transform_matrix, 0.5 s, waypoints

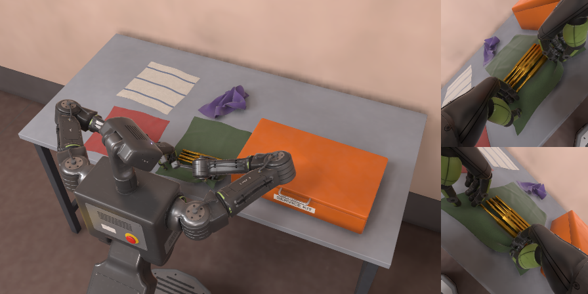R 385 -63 15, -2 2 -100, 97 23 -1, 0, tips 16 47 121, 21 61 125, 4 60 124, -13 57 122, -28 59 109. L 384 101 23, -2 -3 -100, -97 25 1, 19, tips 15 -33 124, 22 -66 126, 4 -68 126, -13 -66 122, -29 -71 110. Base. Camera -692 -670 1562, 60 30 -74, 42 -91 -2
right matrix: -0.229 0.973 -0.016 0.385 0.973 0.230 0.023 -0.063 0.026 -0.010 -1.000 0.015; gripper: 0.000; thumb: 0.016 0.047 0.121; index: 0.021 0.061 0.125; middle: 0.004 0.060 0.124; ring: -0.013 0.057 0.122; little: -0.028 0.059 0.109
left matrix: -0.253 -0.967 -0.017 0.384 -0.967 0.253 -0.026 0.101 0.029 0.010 -1.000 0.023; gripper: 0.019; thumb: 0.015 -0.033 0.124; index: 0.022 -0.066 0.126; middle: 0.004 -0.068 0.126; ring: -0.013 -0.066 0.122; little: -0.029 -0.071 0.110
base: 0.000 0.000 0.000

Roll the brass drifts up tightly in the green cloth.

right matrix: -0.228 0.973 -0.018 0.385 0.973 0.228 0.022 -0.064 0.025 -0.012 -1.000 0.014; thumb: 0.017 0.061 0.114; index: 0.020 0.048 0.121; middle: 0.005 0.057 0.123; ring: -0.012 0.057 0.122
left matrix: -0.245 -0.970 0.009 0.376 -0.970 0.245 -0.004 0.104 0.001 -0.010 -1.000 0.023; gripper: 0.035; thumb: 0.015 -0.022 0.124; index: 0.021 -0.072 0.126; middle: 0.004 -0.072 0.126; ring: -0.012 -0.073 0.121; little: -0.028 -0.074 0.109
